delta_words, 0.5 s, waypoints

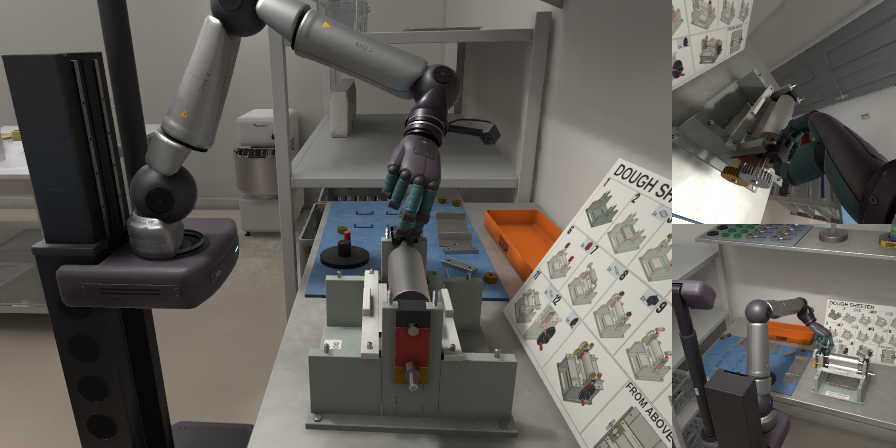R 96 264 699, -34 94 -7, -5 -9 -99, 20, tips 13 30 124, 24 65 125, 6 65 125, -10 43 56, -22 42 51. Base. Camera 439, -1 34 94, 100 2 0

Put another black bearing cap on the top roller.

R right 2 up 8 tipaway 1 tipleft 4 close 15t503513497i499495499m500494498r500500500l501499501 B500500500
